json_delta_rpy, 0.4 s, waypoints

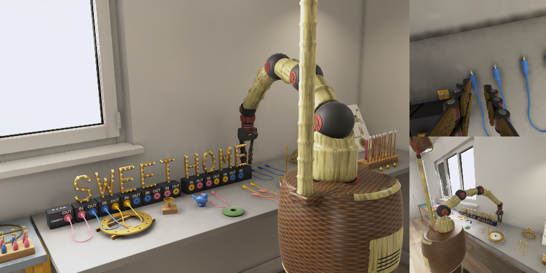R 772 -223 68, 5 -1 -100, -15 -99 0, 22. Base. Camera -816 1037 671, 82 -52 -22, -54 -84 -3

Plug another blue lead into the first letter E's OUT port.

{"arm": {"position": {"x": -0.3, "y": 2.2, "z": -21.7}, "rotation": {"roll": -0.2, "pitch": -0.3, "yaw": 0.0}}, "base": {"forward": 0.1, "left": 0.0, "turn_left": 0.0}}
